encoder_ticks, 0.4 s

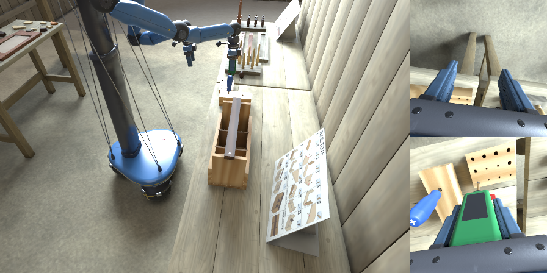R joints -36 52 36 -1 -87 36, 594 149 197, 3 0 -100, 0 100 0, 46. L joints 5 -21 131 0 -103 -5, 324 238 159, 12 2 -99, 0 100 2, 65. Torso joints 756. Base. Camera 674 -1278 993, -12 71 -69, 99 17 -1
1641,2644,2453,2036,1059,2457,46,2105,1813,3534,2044,876,1992,65,756,0,0,2048

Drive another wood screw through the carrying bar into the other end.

1641,2642,2448,2037,1065,2458,36,2105,1813,3534,2044,876,1992,65,756,0,0,2048
